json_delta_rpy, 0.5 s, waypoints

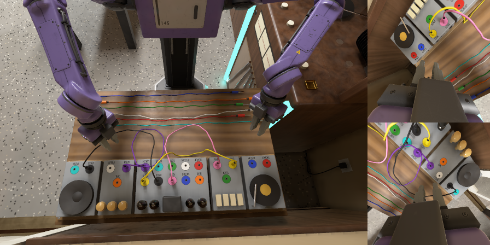R 622 -237 193, 24 4 -97, 80 -57 18, 22. L 582 259 190, 41 -4 -91, -77 -55 -32, 22. Base. Camera 798 -12 802, -37 2 -93, 3 100 2

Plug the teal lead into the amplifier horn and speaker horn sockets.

{"right": {"position": {"x": -107.3, "y": -91.8, "z": -45.8}, "rotation": {"roll": -32.4, "pitch": 22.0, "yaw": 13.3}}, "left": {"position": {"x": -87.5, "y": 59.6, "z": -53.1}, "rotation": {"roll": 36.2, "pitch": 24.8, "yaw": -5.5}}, "base": {"forward": 0.1, "left": 0.0, "turn_left": 0.0}}
